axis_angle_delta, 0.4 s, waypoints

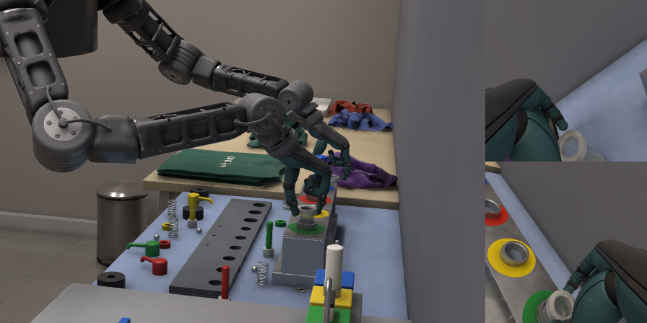R 597 -135 145, 3 2 -100, 86 50 4, 19, tips 16 24 124, 16 71 125, 7 44 63, -10 44 56. L 614 351 95, 1 0 -100, -100 1 -1, 33, tips 15 -14 124, 15 -80 125, 6 -44 75, -10 -40 66. Base. Camera 712 -1510 559, -17 96 -23, 98 19 4

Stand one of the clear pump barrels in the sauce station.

right position: 0.0 0.0 -1.7; rotation: -0.44 -0.79 -0.42 0.1; gripper: 0.3; thumb: 0.1 1.4 -0.3; index: 0.1 -1.4 -0.3; ring: 0.0 0.0 0.0
left position: 0.0 0.0 -0.4; rotation: -0.07 -0.99 0.12 0.1; gripper: 3.3; thumb: 0.0 0.0 0.0; index: 0.0 0.0 0.0; middle: 0.0 0.0 0.0; ring: 0.0 0.0 0.0
base: 0.0 0.0 0.0
